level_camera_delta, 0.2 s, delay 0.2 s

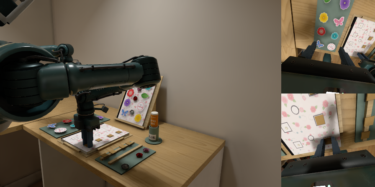R -211 398 779, 1 100 1, 78 0 -63, 21. L -363 237 1021, 0 100 0, 77 0 -63, 72. Base. Camera 419, 0 23 97, 100 -2 0

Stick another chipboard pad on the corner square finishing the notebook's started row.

R500501501500500500512 L500500500 B500500500
